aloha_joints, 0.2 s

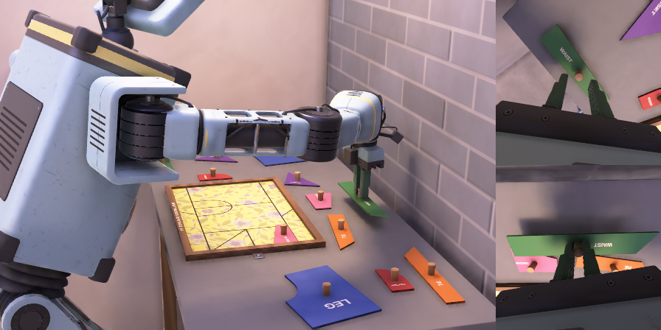R joints 110 19 -86 56 83 -87 44, 652 -179 64, 0 0 -100, -13 -99 0, 14. L joints 127 81 -112 114 -94 78 -122, 415 437 59, 0 0 -100, 42 -91 0, 34. Torso joints 400. Base. Camera -447 -1413 696, 50 80 -33, 85 -53 0
[2.219, 1.406, -1.961, 1.987, -1.638, 1.361, -2.130, 0.31, 1.919, 0.340, -1.506, 0.969, 1.457, -1.518, 0.761, 0.13, 0.400, 0.000, 0.000, 0.000]

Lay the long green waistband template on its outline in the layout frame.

[2.221, 1.406, -1.959, 1.988, -1.637, 1.363, -2.130, 0.31, 1.935, 0.440, -1.515, 1.232, 1.483, -1.542, 0.688, 0.00, 0.399, 0.000, 0.000, 0.000]
